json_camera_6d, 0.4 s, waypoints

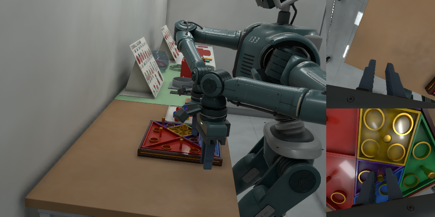R 122 83 1244, -7 94 32, 49 -25 84, 20. L 111 137 862, -7 94 32, -13 -33 94, 20. Base. Camera 517, 8 -94 -32
{"right": {"position": [0.122, 0.083, 1.244], "rotation": [-0.872, -0.215, 0.440, 0.485, -0.251, 0.838], "gripper": 0.020}, "left": {"position": [0.111, 0.137, 0.862], "rotation": [-0.990, -0.027, -0.142, -0.125, -0.329, 0.936], "gripper": 0.020}, "base": [0.000, 0.000, 0.000]}

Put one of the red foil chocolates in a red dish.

{"right": {"position": [0.125, 0.045, 1.231], "rotation": [-0.872, -0.215, 0.440, 0.485, -0.251, 0.838], "gripper": 0.020}, "left": {"position": [0.111, 0.137, 0.861], "rotation": [-0.990, -0.027, -0.142, -0.125, -0.329, 0.936], "gripper": 0.020}, "base": [0.000, 0.000, 0.000]}
